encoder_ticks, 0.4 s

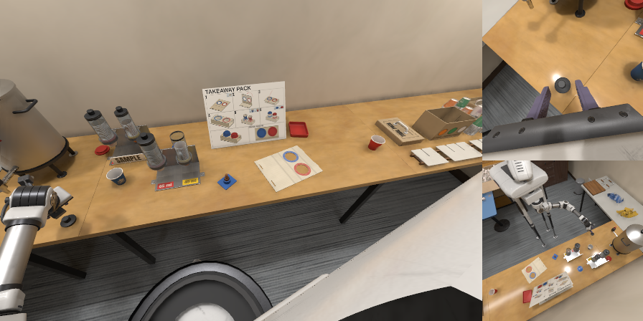R joints -81 71 86 90 136 67 -47, 798 400 116, 50 35 -79, 57 -82 0, 48. Torso joints 674. Base. Camera 241 -35 704, 60 -30 -74, -45 -89 0
1121,2853,3021,3071,3593,2810,1519,48,674,0,0,2048

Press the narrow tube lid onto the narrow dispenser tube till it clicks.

1119,2836,3033,3049,3611,2788,1518,48,674,0,0,2048
